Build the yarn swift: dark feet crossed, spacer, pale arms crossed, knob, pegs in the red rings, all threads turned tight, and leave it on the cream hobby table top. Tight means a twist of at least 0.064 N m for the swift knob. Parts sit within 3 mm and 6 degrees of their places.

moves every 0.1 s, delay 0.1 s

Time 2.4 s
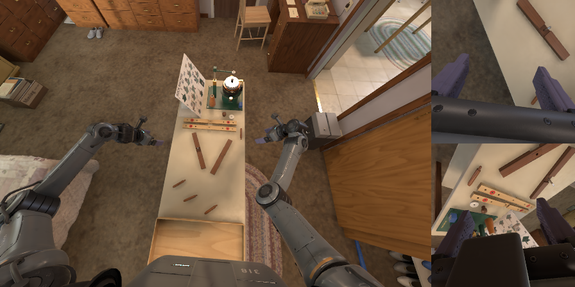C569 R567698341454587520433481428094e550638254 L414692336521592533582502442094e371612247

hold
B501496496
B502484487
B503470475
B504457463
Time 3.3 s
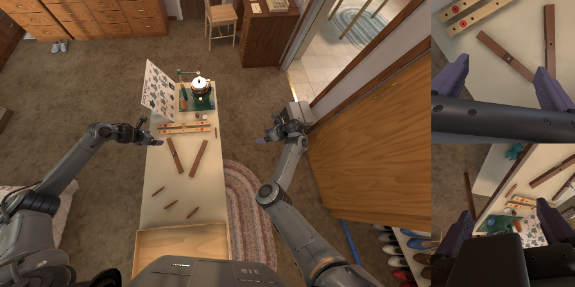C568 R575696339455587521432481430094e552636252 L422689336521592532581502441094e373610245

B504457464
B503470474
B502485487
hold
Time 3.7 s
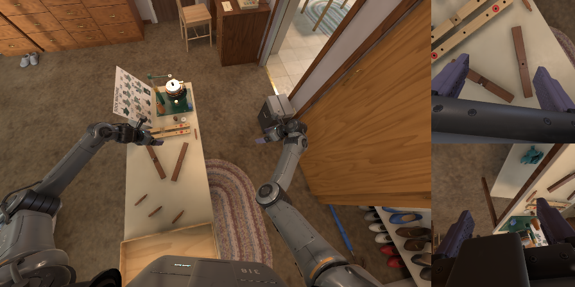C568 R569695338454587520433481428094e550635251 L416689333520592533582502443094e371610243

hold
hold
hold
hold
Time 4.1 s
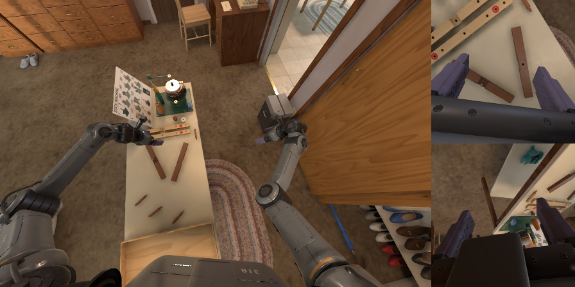C569 R567696339454587519433481428094e551635251 L414689333520592533582502443094e372610243

hold
R500501500 L500501500
R500506500e500506500 L500506500e500506500
R500514500e500514500 L500514500e500514500
R500521499e500520500 L500521499e500520500
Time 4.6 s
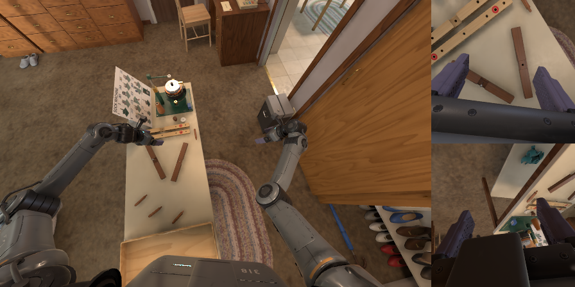C568 R567697339454587519433481428094e551636251 L414690333520592533582502443094e372611243

R500523500e501521500 L500523500e500522500
R500522500e501521500 L500523500e500522500
R500517500e499520500 L500518500e499520500
R501510500e498514501 L500510500e499513500
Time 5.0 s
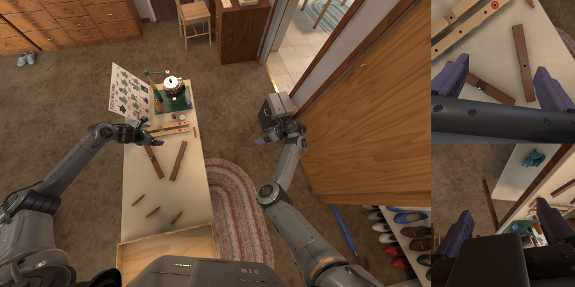C569 R569699336455587521431481430094e551638248 L417693334521592532580502441094e372613245

R500503501
hold
L500500500
hold
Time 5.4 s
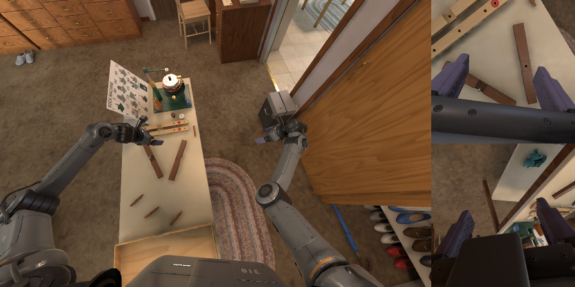C569 R567690335455587520432481429094e549630247 L414684331521592533581502442094e370605241

L500500500500500500462
R506503495500501499500 L497506496500497500500
R515507488500502497500 L492516491500493501500
R527513482501504494500 L487527483501487502500
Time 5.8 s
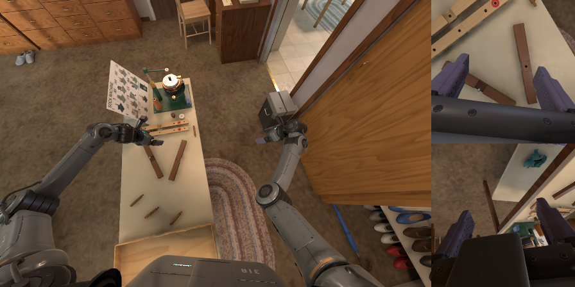C569 R567691335455587520432481429094e549631247 L414684331521592533582502442094e370605241

R538517481503506491500 L482534478503479503500
R546519481503507487500 L479535475505473503500
R549518482504507484500 L479533477507469503500
R551515482506507482500 L480530480509468502500
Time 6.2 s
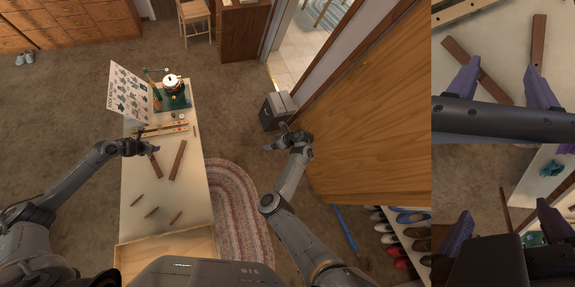C569 R583698326469592526425493435094e553637238 L406698321506591540595507470057e368608231

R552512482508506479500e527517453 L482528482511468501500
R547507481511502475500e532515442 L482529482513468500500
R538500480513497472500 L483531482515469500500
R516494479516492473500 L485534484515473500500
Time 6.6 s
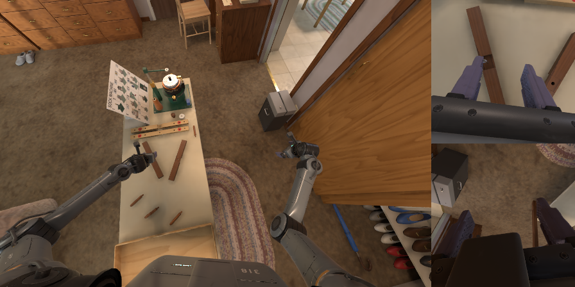C569 R603703319497593536422520441094e565644217 L398709314485585550599509513056e370614220

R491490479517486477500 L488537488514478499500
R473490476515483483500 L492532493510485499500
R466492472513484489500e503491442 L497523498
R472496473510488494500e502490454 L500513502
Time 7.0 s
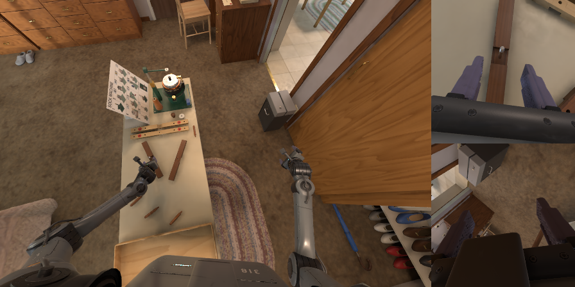C569 R604700308522576561449562440094e572644187 L392726307465575557586500552056e380625217

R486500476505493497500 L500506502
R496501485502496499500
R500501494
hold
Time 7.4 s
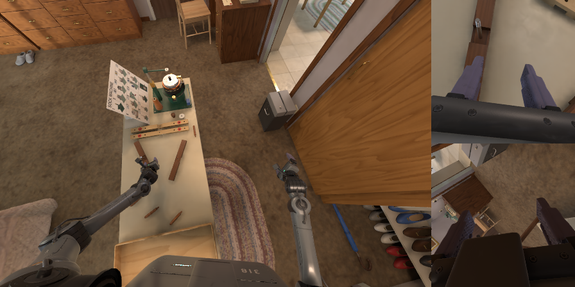C569 R596699298518569570461571441094e573640172 L392730308465574557585500552056e383628218

hold
L499499500
R500500500 L491497500
L480494499
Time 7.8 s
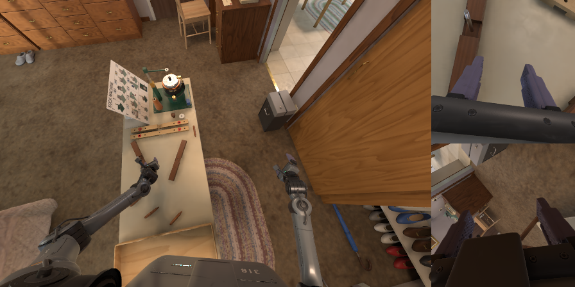C569 R596699298518569570461571441094e573640172 L391730308465574557585500552056e383627218

L468490499500499500500
L462488500
L465494500
L473503499
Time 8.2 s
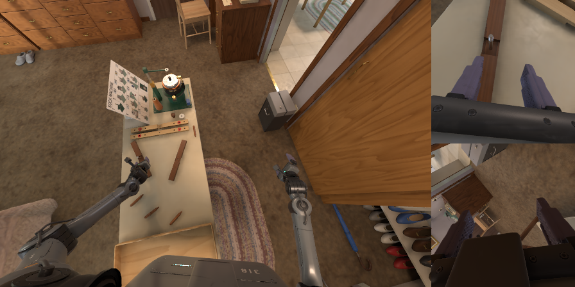C569 R596699298517569570461570441094e573640172 L377725308464574557585500553056e377622216

L486510499
L496512500
L501509500
hold
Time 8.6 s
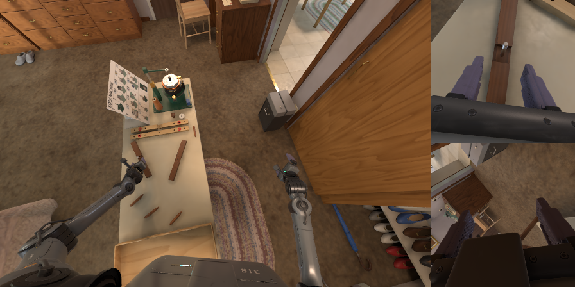C569 R596699298518569570461570441094e573640172 L372730308464574557585500553056e376622217

hold
hold
L498508503
L496517505
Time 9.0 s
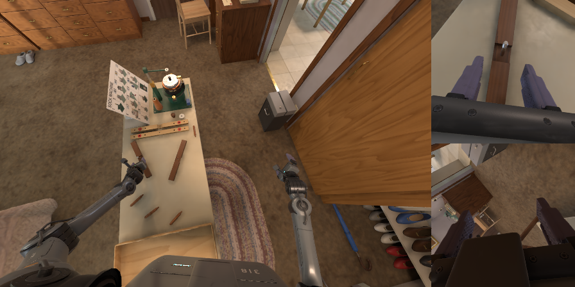C569 R596699298518569570461570441094e573640172 L372730308464574557585500553056e377623217

L497525507
L497528506
L498524503
L499518500
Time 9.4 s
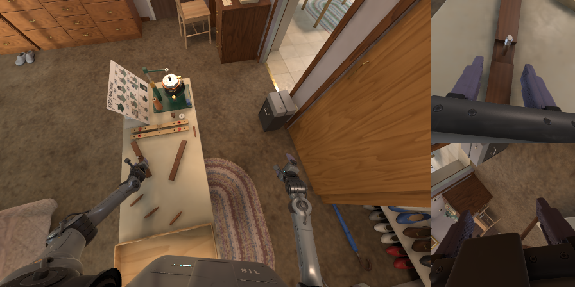C569 R596699298518569570461570441094e573640172 L370741310464574557585500553056e386629223

L499509499
L500503500
hold
L500500500500500500460
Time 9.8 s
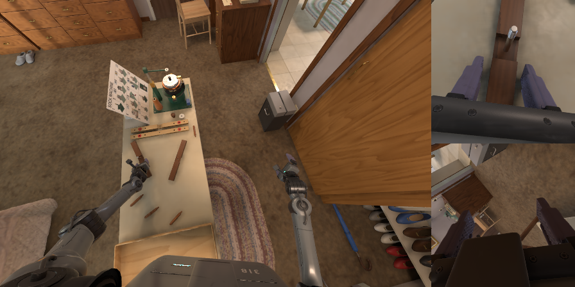C569 R596699298518569570461570441094e573640172 L370745310464574557585500553056e391631225

L500500500500500500460
L500500500500500500460
hold
L501500500500500500460
L500500500500500500490
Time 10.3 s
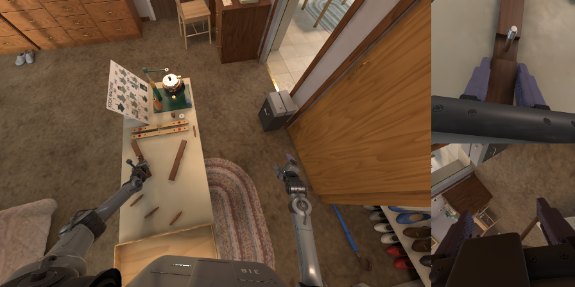C569 R596699298518569570461570441094e573640172 L370745310464574557585500553038e391631225

L500500500500500500490
L500500500500500500490
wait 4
L500486500
L503472500500501500500
L515467497501510501500
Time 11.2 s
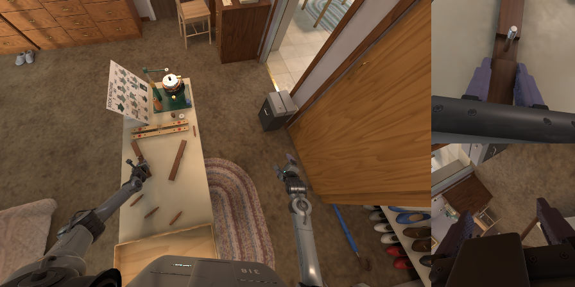C569 R596699298518569570461570441094e573640172 L370744310464574557585500553035e388630224

L535471492501520500500
L550483487500526500500
L556493486500530500500
L558502486500531500500
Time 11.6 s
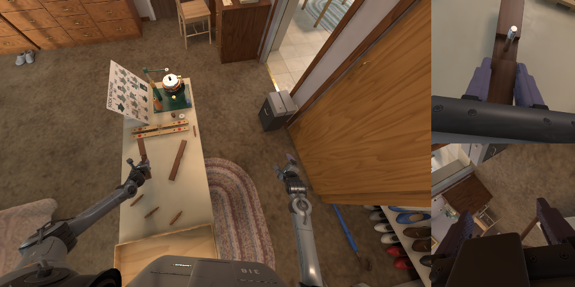C569 R596699298517569570461570441094e573640172 L384731307480574564595500530035e376621217

L556509485500529500500
L548520487500525499500
L536529490500519499500
L519528495500511500500
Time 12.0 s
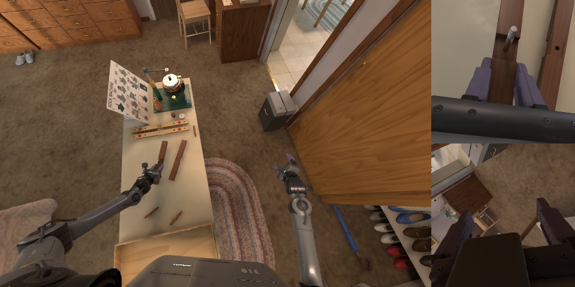C569 R596699298518569570461570441094e573640172 L408735300509574567599500487035e376621218

L506522499
L499512500
hold
hold
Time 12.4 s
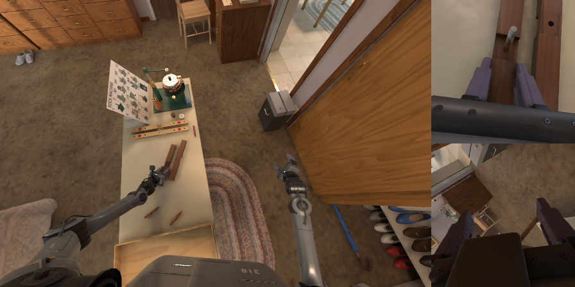C569 R596699298518569570461570441094e573640172 L413745299516574566597500477035e383627220

hold
hold
L500501500500500500519
hold
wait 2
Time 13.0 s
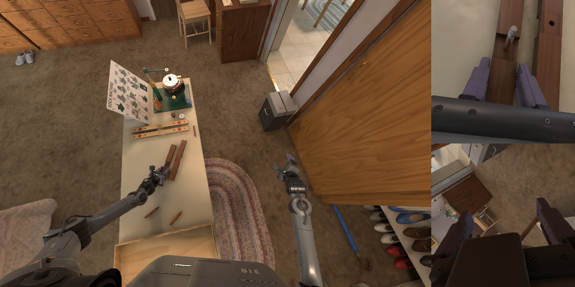C569 R596699298518569570461570441094e573640172 L412745299515574566597500477047e383628220

hold
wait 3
L499489496
L498478493
L499467492e475478488
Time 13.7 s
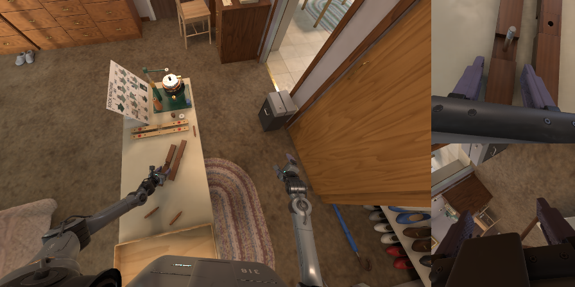C569 R596699298518569570461570441094e573640172 L413743298515574566597500477054e382626219

L505460495500500500503
L516461504
L526466513
L534476519
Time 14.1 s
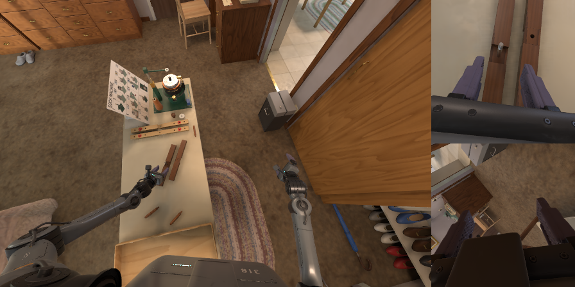C569 R596699298517569570461570441094e573640172 L415728297515574565597500477054e372617216

L536488521
L530506518
L520520512501501500500
L509523505
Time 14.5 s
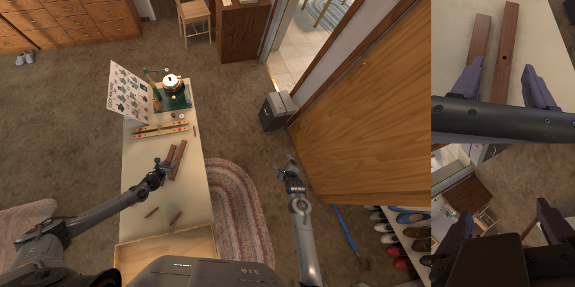C569 R596699298518569570461570441094e573640172 L429722305515574566597500477057e376621220

L502517501
L499509500
hold
hold
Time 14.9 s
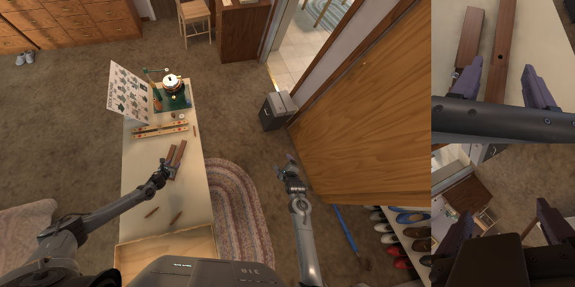C569 R596699298518569570461570441094e573640172 L432730306516573566597500476057e381626222

L500500500
L500502500
L499509500
L498517500
L498524500
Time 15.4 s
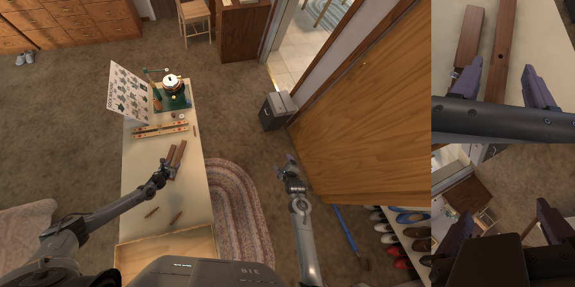C569 R596699298518569570461570441094e573640172 L431732306516573566597501477057e383627222

L499527501
L500524501
L500518500
L499509499
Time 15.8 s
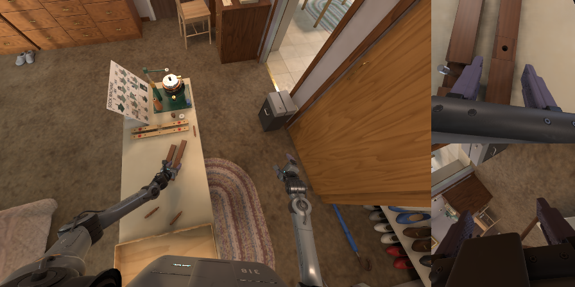C569 R596699298518569570461570441094e573640172 L431742307516573566597500476057e390632224

hold
L500500500
L500500500500500500460
L501500500500500500460
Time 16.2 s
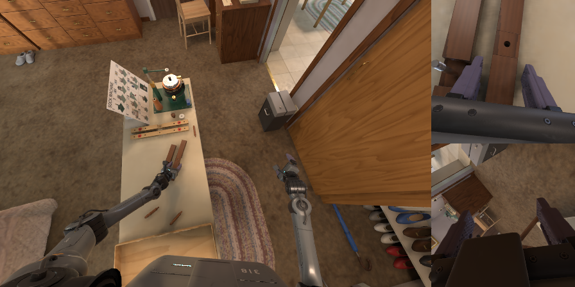C569 R596699298518569570461570441094e573640172 L431745306516573566597500477057e392633224

L500500500500500500460
L500500500500500500460
L500500500500500500464
hold
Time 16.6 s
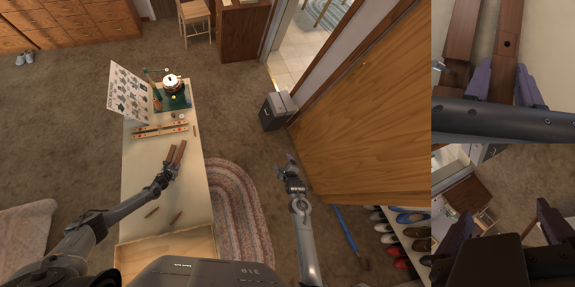C569 R596699298518569570461570441094e573640172 L431745306516573566597500477035e393633224

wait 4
L500490500
L500479499
L499471491
L501469480
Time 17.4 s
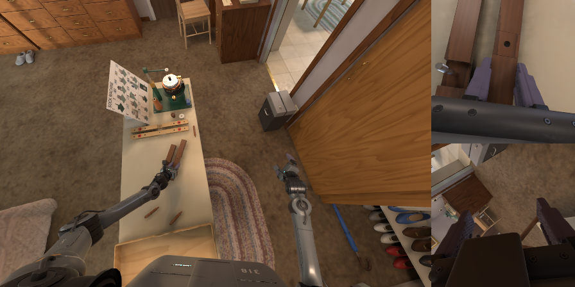C569 R596699298518569570461570441094e573640172 L431740306515574566597501477035e389631223

L502475470
L503483466
L503488471
L501492480
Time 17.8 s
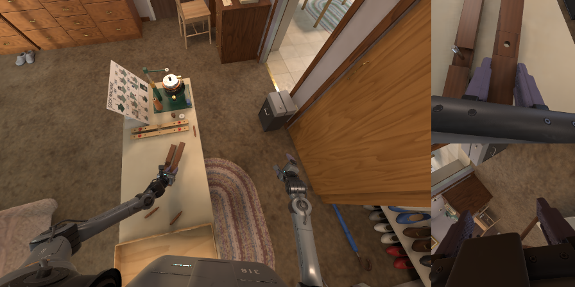C569 R596699298517569570461570441094e573640172 L431730294516574566597500477035e378624216

L500495491
hold
hold
hold
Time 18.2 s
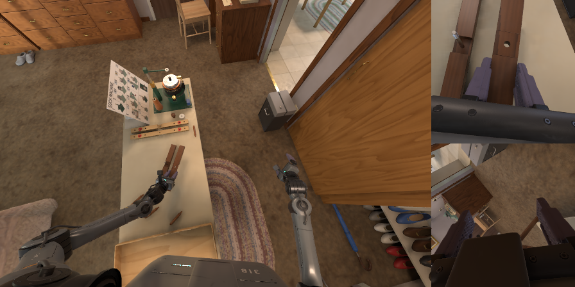C569 R596699298518569570461570441094e573640172 L432727289516574566597500477035e376622213

L500500500
hold
B501500501
B503497504
B506493507
B510489511
B514486515
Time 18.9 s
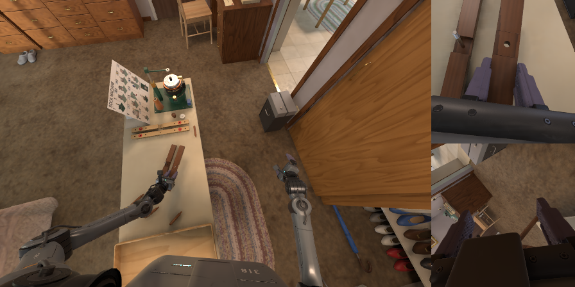C569 R596699298517569570461570440094e574640173 L432727289515574566597500477035e377622213

B517482519
B520479522
B524476526
B527473529
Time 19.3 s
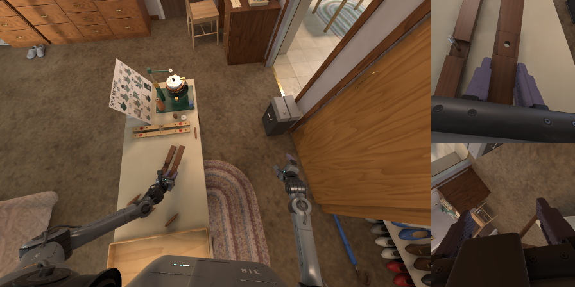C569 R598705303517569570462570440094e576646177 L433733293515574566597500477035e378628217

B530470532
B532467535
B535464539
B538462542
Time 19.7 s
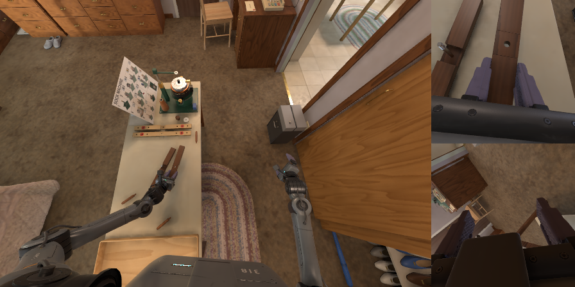C569 R596705298517569570461570440094e575645175 L431733289515574566597500477035e378627213

B541460544
B543458546
B545456548
B546454550
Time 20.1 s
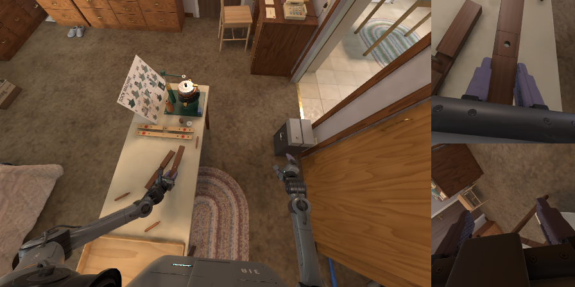C569 R599705304516569571463570440094e579646178 L435733291514574566598500479035e381628214

B548453552
B550452553
B551451554
B552450555
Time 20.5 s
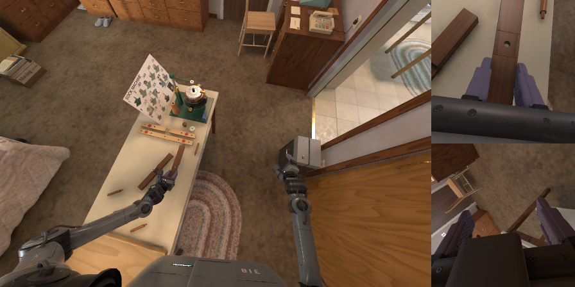C569 R599709307516569571463570440094e578650181 L434737294514574566598500479035e380631217

B552449556
B552449556
B553449556
B553449556
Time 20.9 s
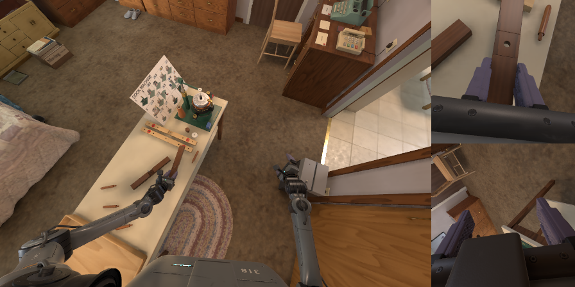C569 R597705303515569571464570439094e578646177 L433733288513574567598500480035e380627210

B552449556
B551450556
B551451555
B550452553
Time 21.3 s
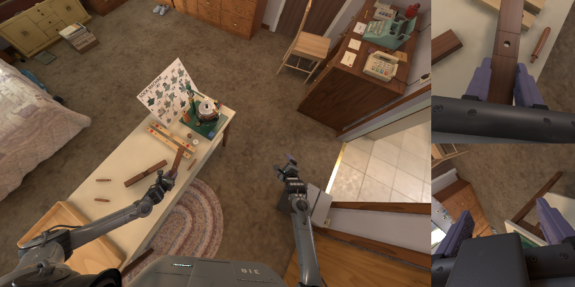C569 R596704307515569571463570439094e577645181 L432733293514574566598500480035e379627216

B548453551
B547454550
B545456548
B543458546
